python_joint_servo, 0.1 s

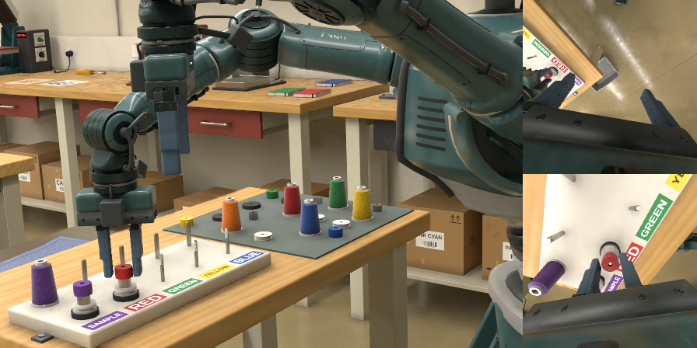R joints 103 11 -125 65 -63 68 136, 564 -88 67, 0 0 -100, -100 2 0, 32. L joints 128 31 -111 95 -58 88 -123, 448 129 280, 0 0 -100, 0 100 0, 110. Torso joints 411. Base. Camera 339 1143 479, 1 -98 -22, -100 0 -5
right.servo_j([1.802, 0.194, -2.184, 1.139, -1.091, 1.181, 2.369])
right.gripper.move(0.032)
left.servo_j([2.231, 0.543, -1.932, 1.654, -1.018, 1.544, -2.141])
left.gripper.move(0.110)
torso.move(0.411)
base.move(0.000, 0.000, 0.000)

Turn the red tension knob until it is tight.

right.servo_j([1.775, 0.210, -2.125, 1.141, -1.150, 1.212, 1.899])
right.gripper.move(0.038)
